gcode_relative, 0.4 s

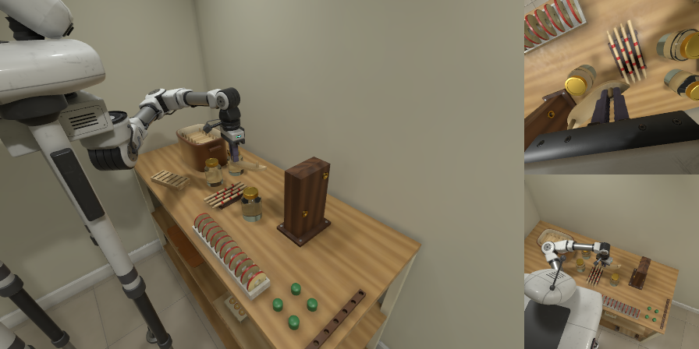R 593 -122 1022, 0 0 -100, 27 96 0, 9. Base. Camera 73 -778 1456, 61 60 -53, 68 -73 -4

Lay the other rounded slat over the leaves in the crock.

G91 G1 X23.5 Y105.8 Z10.8 A0.2 B-0.2 C27.5 S0.0
